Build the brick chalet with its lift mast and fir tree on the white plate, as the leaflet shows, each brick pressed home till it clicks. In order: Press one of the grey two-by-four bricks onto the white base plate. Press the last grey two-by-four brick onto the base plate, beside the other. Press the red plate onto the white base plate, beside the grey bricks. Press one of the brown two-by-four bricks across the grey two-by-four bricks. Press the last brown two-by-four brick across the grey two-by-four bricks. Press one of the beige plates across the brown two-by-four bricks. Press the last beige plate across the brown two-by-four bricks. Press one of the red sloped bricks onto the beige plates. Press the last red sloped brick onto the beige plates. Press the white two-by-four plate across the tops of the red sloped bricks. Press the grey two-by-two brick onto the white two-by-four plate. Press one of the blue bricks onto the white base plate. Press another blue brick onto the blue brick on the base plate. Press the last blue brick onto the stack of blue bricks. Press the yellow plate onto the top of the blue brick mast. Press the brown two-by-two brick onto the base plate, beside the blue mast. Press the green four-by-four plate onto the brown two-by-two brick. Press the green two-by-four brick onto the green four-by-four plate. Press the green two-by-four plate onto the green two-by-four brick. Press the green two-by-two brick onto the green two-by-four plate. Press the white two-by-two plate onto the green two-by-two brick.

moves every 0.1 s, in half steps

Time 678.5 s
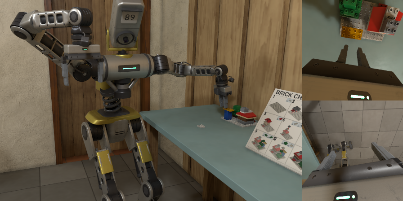C513 R443540486500600500416500445110e381492523 L605602643515599506536500407028e548553691

L416530439496504512500e496502501
L418532439495504510500e498504501
L416534441495506510500e503504497
L416532441496506512500e512500493
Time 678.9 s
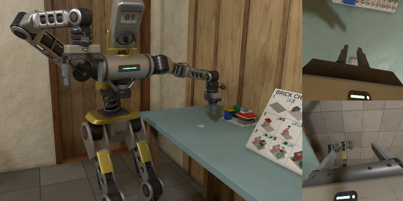C513 R443540486500600500416500445110e381492523 L587609629507600503532500405028e548554691

L421530442495506510500e519498489
L433528450497506510500e523500487
L445522461496504508500e522498485
L461514474498502505500e518488491
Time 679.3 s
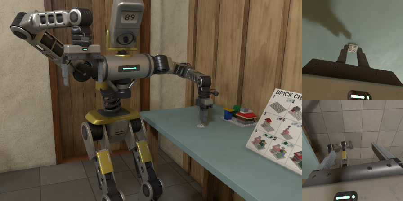C513 R443540486500600500416500445110e381492523 L573615619501600500529500404028e552554688

L475508486499502503500e514486493
L491504493499502503500e508492497
L499502496
hold
hold
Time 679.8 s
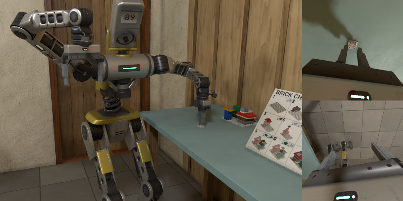C513 R443540486500600500416500445110e381492523 L571616618500600500528500404028e555552687

hold
L500510500500498500500
L500520500e508490497
L501524502e513476495
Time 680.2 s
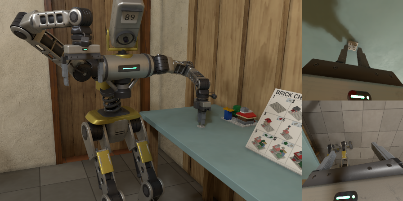C513 R443540486500600500416500445110e381492523 L571619618500600500529500404028e555551687

L501524502e516472492
L500520500e514484491
L500512500499498498472e507490495
L500506500
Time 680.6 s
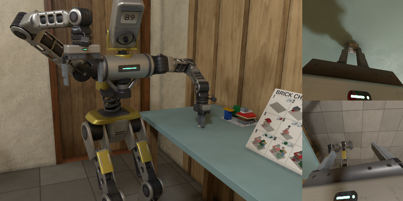C513 R443540486500600500416500445110e381492523 L571622618500600500530500405025e558546686

L500504500500500500500
hold
L500500500
L503484503500498500500
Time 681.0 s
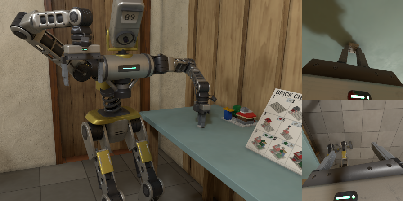C513 R443540486500600500416500445110e381492523 L571621618500600500530500405025e558546686

L512466508500492500500
L538456527500470500500
L567454548500448500500e462514523
L579458558500436500500e465520520
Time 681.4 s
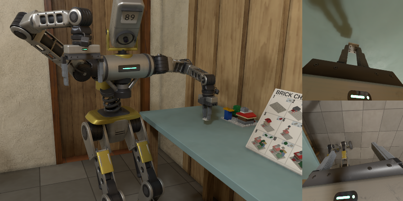C513 R443540486500600500416500445110e381492523 L581612625500600500555500417025e552547690

L582460559500434500500e480512510
L582458559502436499500e492508503
L582458559502436499500e500504500
L582462559500434500500e511500494
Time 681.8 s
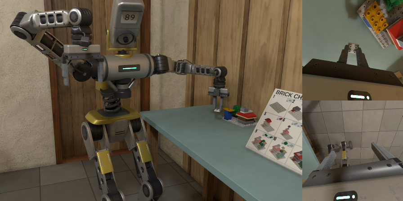C513 R443540486500600500416500445110e381492523 L599603639500600500589500454025e549550691

L584466561500434500500e519498489
L586470560502434499500e523492487
L586474560501434497500e528490483
L585478562502432499500e536492476
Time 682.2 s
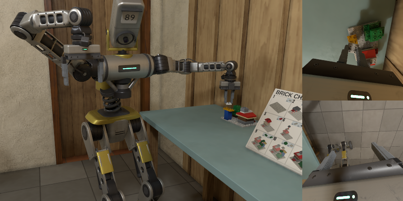C513 R443540486500600500416500445110e381492523 L618596652499600499600501504025e555548688

L584480561502434499500e539486473
L573490552502444499500e536488472
L555502539503458497500
L534514522503476497500
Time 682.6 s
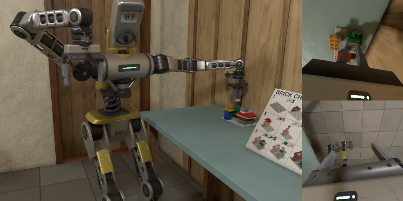C513 R443540486500600500416500445110e381492523 L632595663500600500591500542025e562546682

L512520508502492499500
L503516501
L500512500
hold
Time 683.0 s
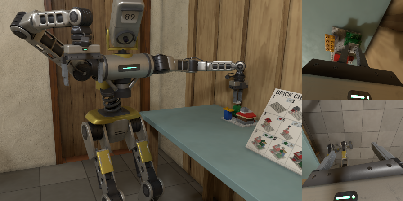C513 R443540486500600500416500445110e381492523 L633598663500600500590500543025e563546682

hold
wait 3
L501510497
L503518497
L502516499
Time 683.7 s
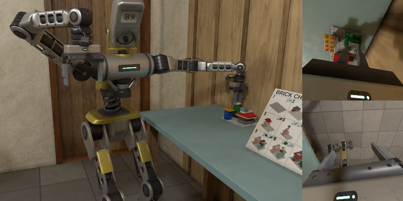C513 R443540486500600500416500445110e381492523 L633600663500600500590500543025e564546681

L500510500
L500508500
L500508500
L500516500
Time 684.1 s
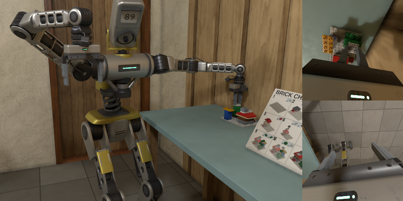C513 R443540486500600500416500445110e381492523 L633602663500600500590500543025e564546681

L500528500
L500530500
L500530500
hold
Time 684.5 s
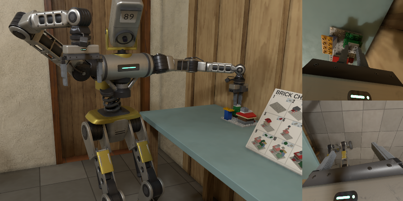C513 R442541486501600500416500445110e381492522 L633603663501600500590499543025e564545681

hold
hold
L500516500
L500502500498500501510
L500500500498500501507
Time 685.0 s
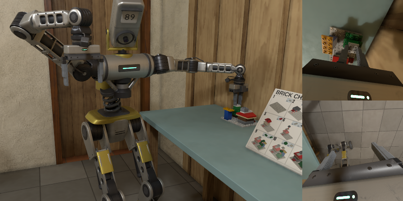C513 R443541486500600500416500445110e381492522 L633603663500600500590500543035e563545681

hold
L500498500500500500500
L500496500
L497482499
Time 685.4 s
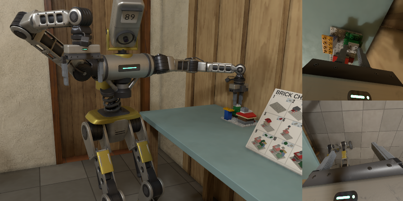C513 R443540486500600500416500445110e381492523 L633602663500600500590500543032e563545681

L493466498e495506504
L467458491
L437456481500500500540
L421458478500500500540
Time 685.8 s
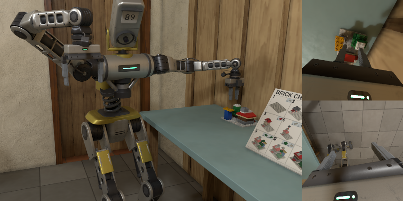C513 R443540486500600500416500445110e381492523 L624593660501600500590499543051e558547686

L419462477500500500540e451498535
L426470478501500502540e456480531
L438476482501500502535e466472523
L459482487e478474515
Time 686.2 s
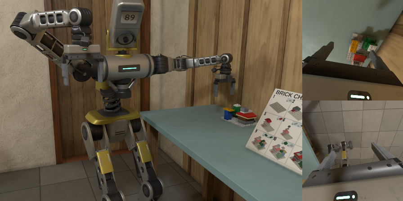C513 R443540486500600500416500445110e381492523 L609586656501600501590499543110e549544692

L476490492e485480510
L490496495
hold
L500500500
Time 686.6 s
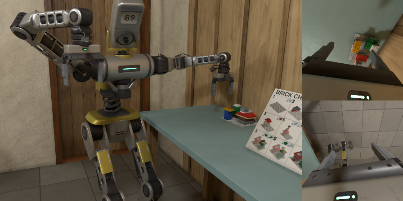C513 R443540486500600500416500445110e381492523 L607585655501600500590499543110e547541694

hold
hold
hold
hold
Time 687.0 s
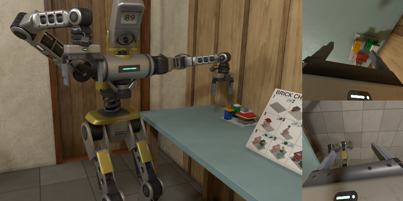C513 R443540486500600500416500445110e381492523 L607585655500600500590500543110e547541694

hold
hold
hold
hold
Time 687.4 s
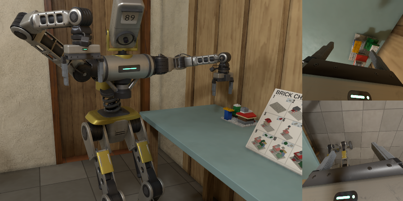C513 R443540486500600500416500445110e381492523 L607585655500600500590500543110e547542694

done
